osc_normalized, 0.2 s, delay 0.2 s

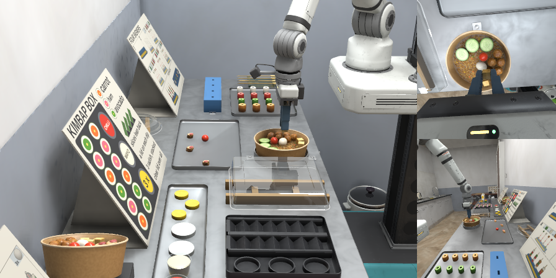R 376 402 97, 1 0 -100, 1 -100 0, 16. Base. Camera 558 1808 664, 2 -92 -40, -100 -2 0

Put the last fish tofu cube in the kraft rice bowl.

[-0.024, 0.024, -0.033, 0.000, -0.007, 0.005, 0.76, 0.000, 0.000, 0.000]
